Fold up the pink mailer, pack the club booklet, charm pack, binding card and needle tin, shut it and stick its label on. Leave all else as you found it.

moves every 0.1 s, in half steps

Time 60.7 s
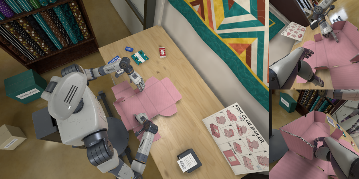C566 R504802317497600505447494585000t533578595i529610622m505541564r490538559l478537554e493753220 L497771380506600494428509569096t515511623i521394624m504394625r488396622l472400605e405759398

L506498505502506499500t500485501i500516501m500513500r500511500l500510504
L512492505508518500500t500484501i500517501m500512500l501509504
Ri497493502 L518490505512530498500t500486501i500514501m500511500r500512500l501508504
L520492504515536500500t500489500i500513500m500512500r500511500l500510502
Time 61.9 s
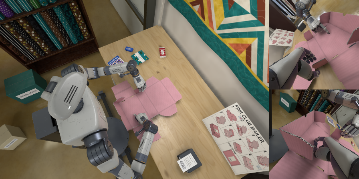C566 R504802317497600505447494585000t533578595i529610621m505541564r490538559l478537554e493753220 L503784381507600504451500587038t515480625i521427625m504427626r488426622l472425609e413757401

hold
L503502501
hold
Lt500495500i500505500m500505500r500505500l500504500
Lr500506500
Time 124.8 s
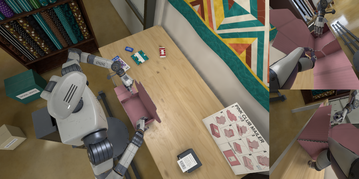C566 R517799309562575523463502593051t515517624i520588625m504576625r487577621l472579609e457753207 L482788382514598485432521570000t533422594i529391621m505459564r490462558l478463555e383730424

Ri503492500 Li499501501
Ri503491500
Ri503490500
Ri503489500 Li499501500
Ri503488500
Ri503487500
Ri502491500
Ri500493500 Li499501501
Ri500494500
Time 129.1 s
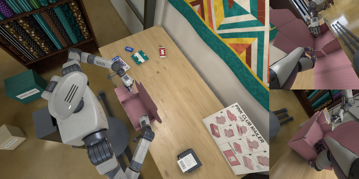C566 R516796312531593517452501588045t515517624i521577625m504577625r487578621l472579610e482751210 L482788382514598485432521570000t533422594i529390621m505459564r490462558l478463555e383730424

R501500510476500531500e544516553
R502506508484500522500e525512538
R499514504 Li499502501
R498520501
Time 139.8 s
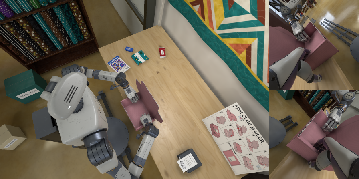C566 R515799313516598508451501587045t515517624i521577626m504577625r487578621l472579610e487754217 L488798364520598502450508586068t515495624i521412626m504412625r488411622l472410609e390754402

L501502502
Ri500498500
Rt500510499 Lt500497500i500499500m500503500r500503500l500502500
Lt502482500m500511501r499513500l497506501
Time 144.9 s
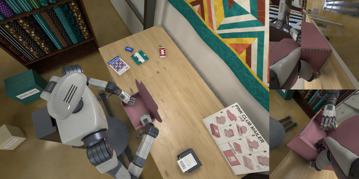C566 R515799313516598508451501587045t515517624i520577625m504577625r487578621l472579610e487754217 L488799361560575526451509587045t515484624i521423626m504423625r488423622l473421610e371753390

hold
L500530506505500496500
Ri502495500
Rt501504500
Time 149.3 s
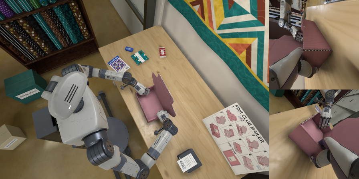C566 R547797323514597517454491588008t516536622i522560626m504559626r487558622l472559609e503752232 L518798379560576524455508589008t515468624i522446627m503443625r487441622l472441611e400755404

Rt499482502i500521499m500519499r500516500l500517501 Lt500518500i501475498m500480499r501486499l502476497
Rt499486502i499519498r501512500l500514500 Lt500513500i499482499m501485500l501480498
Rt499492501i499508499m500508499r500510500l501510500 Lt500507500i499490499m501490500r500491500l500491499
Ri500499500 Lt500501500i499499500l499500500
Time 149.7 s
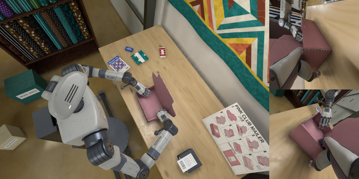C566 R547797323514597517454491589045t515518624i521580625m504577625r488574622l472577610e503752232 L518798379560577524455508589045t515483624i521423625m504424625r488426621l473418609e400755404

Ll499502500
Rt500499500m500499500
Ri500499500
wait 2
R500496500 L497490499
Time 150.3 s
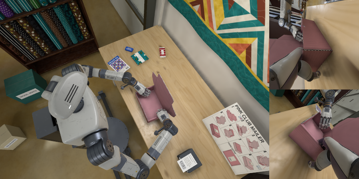C566 R547797323514597517454491589045t515517624i521577625m504577625r487577622l473580610e503752232 L518798379560577524455508589045t515483624i521423625m504423625r487423622l472420609e400755404

R498490501 L492470496
R495478497 L490452495499500503500
R492468496 L488444495496500508500
R490456495501500497500 L491444497492502515500
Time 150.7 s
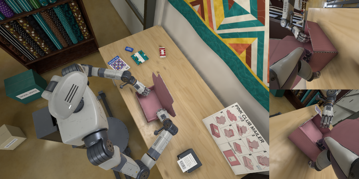C566 R546795323514597517454491589045t515517624i521577625m504577625r487577622l473580610e503752231 L516792378559577523455508589045t515483624i521423625m504423625r487423622l472420609e400753406

R489450493 L492446496487502525500
R487444492501502497500 L493448498484504530500
R484436488501502497500 L493448498483504533500
R478432490500502500500 L491450497482502535500
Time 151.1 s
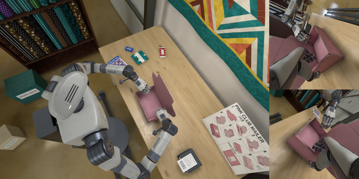C566 R544785321516597518455491589045t515517624i521577625m504577625r487577622l473580610e504750227 L514782378546587515455508589045t515483624i521423625m504423625r487423622l472420609e406750412

R472436492497500505500e505490490 L489452491482502535500
R467444494493500513500 L487456485482502535500e549490510
R463454497491500519500 L485462478483502534500
R464464499489502524500 L481470472483500534500
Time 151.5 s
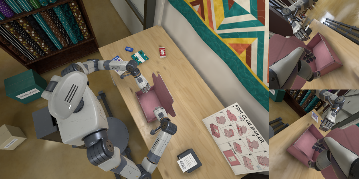C566 R537772319510598515456491589045t515517624i521577625m504577625r487577622l473580610e506748226 L510772374522598502454508588045t515483624i521423625m504423625r487423622l472420609e416747414

R465474501487502527500 L479472467483498534500
R473482502490500522500 L483480472486498528500
R486492502 L491490484
R496498501
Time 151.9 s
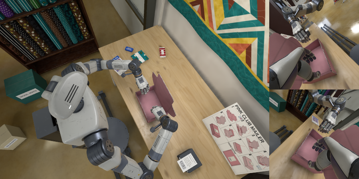C566 R531768319497600508457491590045t515517624i521577625m504577625r487577622l473580610e508747228 L507768369505600494452508587045t515483624i521423625m504423625r487423622l472420609e421747414

L500502500498500501500
L500500500
hold
hold
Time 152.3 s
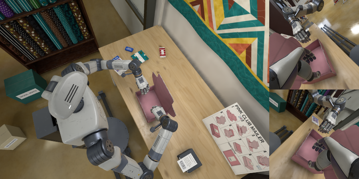C566 R531768319497600508457491590045t515517624i521577625m504577625r487577622l473580610e508747228 L507768369504600493452508587045t515483624i521423625m504423625r487423622l472420609e421747414

hold
L499500498
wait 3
Lt505516500i500508501m500509501r500510500l499513500
Li501515497m500514496r499515497l498511501
Li501515497m500515495r499515496l498510501
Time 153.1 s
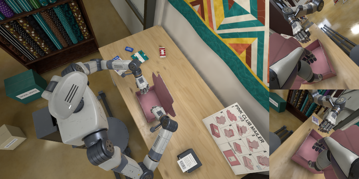C566 R531768319497600508457491590045t515517624i521577625m504577625r487577622l473580610e508747228 L506768369504600493452508587048t519497625i522434624m504434624r487435620l471431609e421747414

Li500515496m500514494r501514495l499509501
Lt500501500i499514495m500513494r502512496l501509500
Li499513495m500512495r502511497l502509499
Li499513494m501511495r501510496l502506499
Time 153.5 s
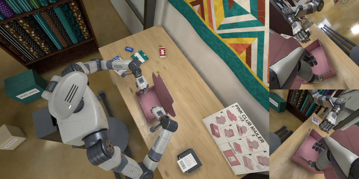C566 R531768319497600508457491590045t515517624i521577625m504577625r487577622l473580610e508747228 L506768369504600493452508587034t520499625i521451618m504449616r488449616l471441609e421747414

Li499511495m501510495r501508497
Lm501508496
hold
hold
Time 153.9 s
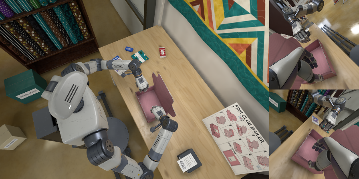C566 R531768319497600508457491590045t515517624i521577625m504577625r487577622l473580610e508747228 L506768369504600493452508587024t520499625i520460614m505459612r489457613l472443609e421747414

hold
Rt504490500i500493500m500492500r500493500l500493500
Rt504484500i501493501m499493502r498493502l499486500
Ri501485497m500486495r499485496l499487500
Ri500485496m500486494r500485496l499489500
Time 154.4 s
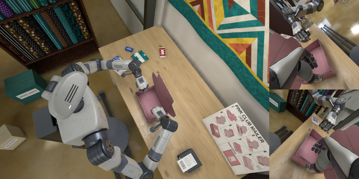C566 R531768319497600508457491590047t519503624i522565624m504565623r486565621l472566610e508747228 L506768369504600493452508587024t520499625i520460614m505459612r489457613l472443609e421747414

Ri499485495m501486494r502486495l500491500
Ri499487495m501488495r502488496l501492499
Ri499488495m501489495r502489495
Ri499489495m500489494r501489495
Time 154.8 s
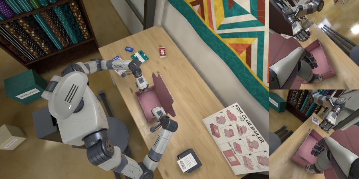C566 R531768319497600508457491590032t519501624i521548618m505549616r489549615l472558609e508747228 L506768369504600493452508587024t520499625i520460614m505459612r489457613l472443609e421747414

Ri499490495m500491495l500499500
hold
hold
hold
hold
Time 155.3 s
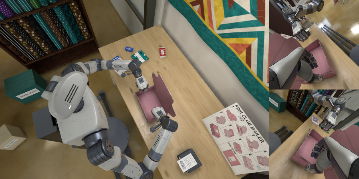C566 R531768319497600508457491590025t519501624i520540614m505542612r489544612l472557609e508747228 L506768369504600493452508587024t520499625i520460614m505459612r489457613l472443609e421747414

B500504500
B500516501
L498500501 B499532503
B499547504
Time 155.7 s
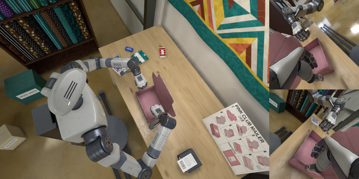C566 R528768326496600509457490590025t519501624i520540614m505542612r489544612l472557609e506747234 L503768375504600493451508587024t520499625i520460614m505459612r489457613l472443609e418747419

B500555505
B500556505
B499550505
B499537503
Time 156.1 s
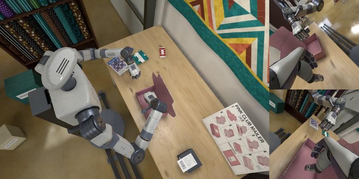C566 R518768347497600508456491589025t519501624i520540614m505542612r489544612l472557609e497747255 L492768396504600492450509586024t520499625i520460614m505459612r489457613l472443609e406747439

L502498493 B500520502
hold
hold
hold
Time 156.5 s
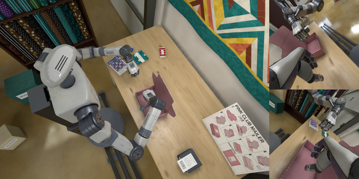C566 R516768351496600508455491589025t519501624i520540614m505542612r489544612l472557609e495747260 L490768400504600493450508586024t520499625i520460614m505459612r489457613l472443609e404747444

hold
hold
hold
hold
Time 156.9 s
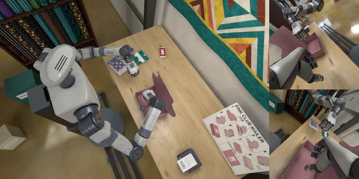C566 R516768351497600508455491589025t519501624i520540614m505542612r489544612l472557609e495747260 L490768400504600493450508586024t520499625i520460614m505459612r489457613l472443609e404747443

hold
hold
hold
R496500508 L495500506
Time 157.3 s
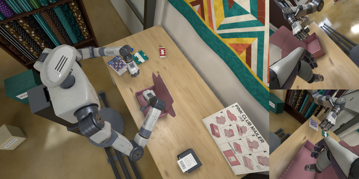C566 R516768351496600508455491589025t519501624i520540614m505542612r489544612l472557609e495747260 L490768400504600493450508586024t520499625i520460614m505459612r489457613l472443609e404747444

R476502539501496497500 L478502530501496497500
R454504575503492497500 L456504555503492497500
R439502601503490495500 L442504575503490495500
R435502608503490495500 L439504580503490495500
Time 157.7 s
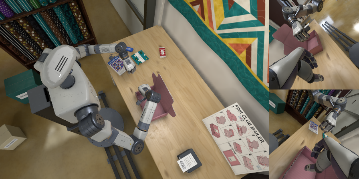C566 R509768363498600509452491587025t519501624i520540614m505542612r489544612l472557609e495750269 L483768408506600495447508584024t520499625i520460614m505459612r489457613l472443609e393744447

R437502606503488495500 L440506577503492495500
R438504603503488497500 L442506575503492497500
R442504602503490495500 L442504575503490497500
R438506603505490494500e484510595 L440504577503490497500e416456512
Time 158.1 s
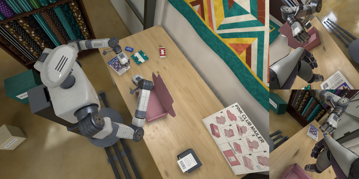C566 R496769386500599511444491583025t519501624i520540614m505542612r489544612l472557609e495752287 L471769425510599497441508580024t520499625i520460614m505459612r489457613l472443609e376736452

R438504603505490494500e494498588 L440506575503490495500
R436504604505488496500e503486585 L440510575503492495500
R440506603503490495500 L442514575503492497500
R441514600503490497500 L445518572503492497500
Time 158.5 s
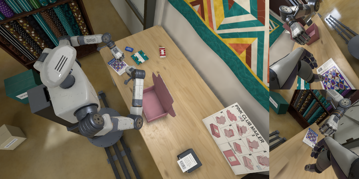C566 R483770406502599513438492578025t519501624i520540614m505542612r489544612l472557609e495751304 L459771440513599500437509577024t520499625i520460614m505459612r489457613l472443609e361728453

R442524598503492497500 L446526569503492497500
R443534593503492497500e478484576 L446534567503492497500
R446544588503494497500e498470568 L451542564
R451552584503494497500e509458564 L453550559501496497500
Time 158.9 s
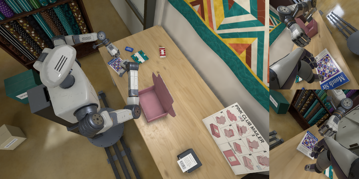C566 R472777424504599514434492575025t519501624i520540614m505542612r489544612l472557609e491747320 L449778453515599502434509574024t520499625i520460614m505459612r489457613l472443609e352724450

R455560583503496497500e509452568 L456556555502496499500
R459556576504496499500e498454568 L459554550502496499500
R474538550e495470545 L473536534
hold
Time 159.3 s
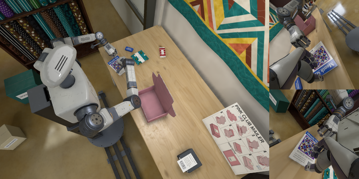C566 R465787437504599515432492573025t519501624i520540614m505542612r489544612l472557609e491739333 L442787462516599502432509573024t520499625i520460614m505459612r489457613l472443609e349726446

hold
R503500497
R501500497500500500500
hold
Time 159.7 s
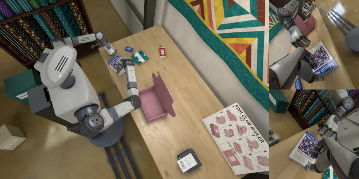C566 R466787437504599516432491573025t519501624i520540614m505542612r489544612l472557609e491739333 L443787461516599503432509573024t520499625i520460614m505459612r489457613l472443609e349726446

L499500503
L499500503
hold
hold
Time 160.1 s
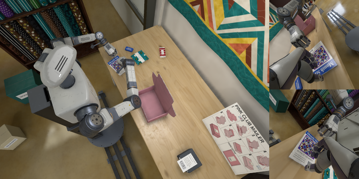C566 R466787437504599516432492573025t519501624i520540614m505542612r489544612l472557609e491739333 L442787462516599503432509573024t520499625i520460614m505459612r489457613l472443609e349726446

hold
hold
R503530501e503494503 L503530501
R504558501e502490508 L504558501500498500500
R507570502e501490510 L506568498
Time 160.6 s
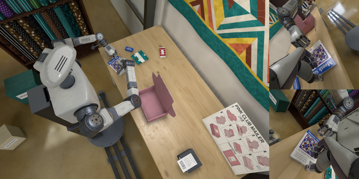C566 R466792437504599515432492573025t519501624i520540614m505542612r489544612l472557609e492738333 L443792462516599503432509573024t520499625i520460614m505459612r489457613l472443609e351729446

R503556503e499492511 L506554498
R497536505e497492511 L505536496
R494520506e495492512 L506520494
R488508510 L509510489
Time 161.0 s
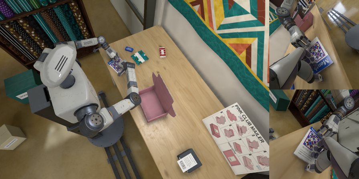C566 R466800438504599516432492573026t519500624i520540614m505542612r489544612l472557609e491736336 L444799461516599503432509572026t520500624i520460614m505459612r489457613l472443609e353733444

R487508512t501500500 L512508486t499502500
R484506517t504500501 L514506485t500500501
R486506517t504502501 L514506485t500497501
R490506509t504505502 L510506491t501495502
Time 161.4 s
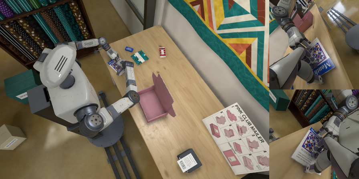C566 R464800440505599515432492573032t520494624i520540614m505542612r489544612l472557609e489735339 L446800459515599504431508572033t518507624i520460614m505459612r489457613l472443609e354733444

Rt504508502 L505504494
Rt504510502 Lt502491502
R498504501t503510502 Lt502489502
R498500501 L501498497t503489502
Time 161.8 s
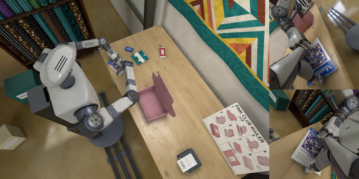C566 R463800441505599515432493573031t521495625i520540614m505542612r489544612l472557609e488735339 L446800458515599504432508572033t518507624i520460614m505459612r489457613l472443609e354734444

R496492501t502510502 L501490497t504489502
R496476501t501509501 L501474497
R494462502t500509501 L501462497t504491501
R496466501t498509501 L503468495t502491501
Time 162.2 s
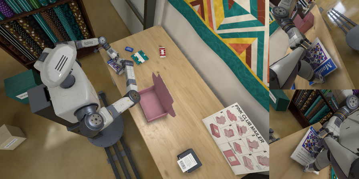C566 R463796440505599515432492573030t522496625i520540614m505542612r489544612l472557609e490734338 L446796458516599503432508572031t522505625i520460614m505459612r489457613l472443609e353732445

Rt497509501 Lt500491501
R497496503t497509501 Lt497491502
Lt495490502
Rt500509501 Lt495490502
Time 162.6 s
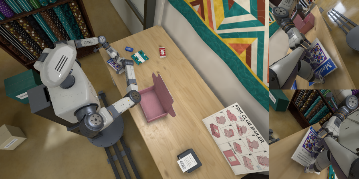C566 R464795441505599515432492573030t519496625i520540614m505542612r489544612l472557609e491733338 L447794458516599503432508572031t521506625i520460614m505459612r489457613l472443609e353731445

R494496502t502509502 L501498497t496490501
Rt503509502
Rt504509502 Lt501491501
Rt504509501 Lt504491502
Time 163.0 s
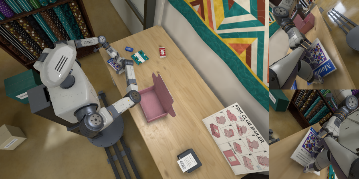C566 R463795440505599515432492573031t521495625i520540614m505542612r489544612l472557609e491733338 L446794458516599503432508572030t517505625i520460614m505459612r489457613l472443609e353731445

Rt502509501 Lt506492502
Rt500509501 Lt507492502
Rt497509501 Lt506491501
Rt496509501 Lt502491501
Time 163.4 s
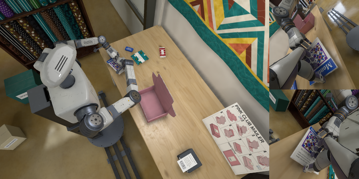C566 R463795440505599515432492573030t522495625i520540614m505542612r489544612l472557609e491733338 L447794458516599503432509572031t524505625i520460614m505459612r489457613l472443609e353731445

Rt495509501 Lt498491501
Lt494491502
Rt499509502 Lt492490502
Rt502509502 Lt492490501
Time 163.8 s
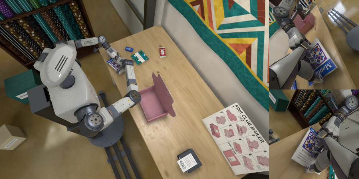C566 R464795441505599515432492573030t517495624i520540614m505542612r489544612l472557609e491733338 L447794458516599503432509572031t520505625i520460614m505459612r489457613l472443609e353731445

Rt504509502 Lt494490501
Rt505509501 Lt498491501
Rt505509501 Lt503491502
Rt503509501 Lt508492502
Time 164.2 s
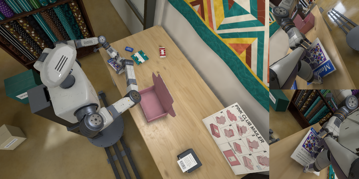C566 R463795440505599515432492573031t523495625i520540614m505542612r489544612l472557609e491733338 L447794458516599503432509572030t515505625i520460614m505459612r489457613l472443609e353731445

Rt500509501
Rt497509502 Lt507491501
Rt495509502 Lt505491501
Rt495510501 Lt502491501
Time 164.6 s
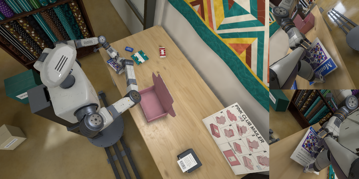C566 R463795440505599515432492573031t522495625i520540614m505542612r489544612l472557609e491733338 L447794458516599503432509572030t523505625i520460614m505459612r489457613l472443609e353731445

Rt496510501 Lt499491501
Lt495491502
Rt501509501 Lt493490502
Rt504508501 Lt492490502
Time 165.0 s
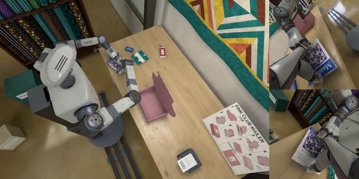C566 R464795440505599515432492573030t517496624i520540614m505542612r489544612l472557609e491733338 L447794458516599503432509572031t521505625i520460614m505459612r489457613l472443609e353731445

Rt505508501 Lt494490501
Rt505509502 Lt497490501
Lt502491501
Lt506492502
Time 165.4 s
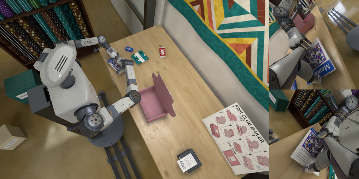C566 R463795440505599515432492573031t523495625i520540614m505542612r489544612l472557609e491733338 L447794458516599503432509572030t515504625i520460614m505459612r489457613l472443609e353731445

Rt499509501 Lt508492502
Rt497509501 Lt507492501
Rt496509501 Lt506491501
R496490501t496509501 L501490496t503491501
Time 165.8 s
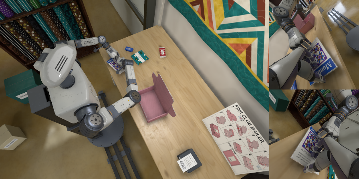C566 R463795440505599515432492573030t520495625i520540614m505542612r489544612l472557609e491733338 L447794458516599503432509572031t524505625i520460614m505459612r489457613l472443609e353731445

R497460499 L505462494t499491502
R504432492 L513434488500502500500t495491502
R525428471500506500500t501509502e555474468 L534430468500506500500t492491502
R545442448501510502500t504509502e571476444 L557442449500512500500t491490501
